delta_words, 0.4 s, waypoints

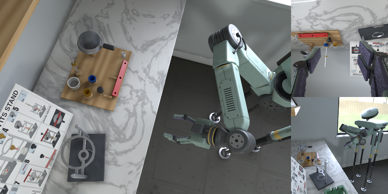R 146 834 189, -70 64 32, -39 3 -92, 69. Base. Camera 1045, 5 94 34, 100 -5 0

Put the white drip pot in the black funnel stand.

R left 14 up 7 away 15 cw 2 tipleft 5
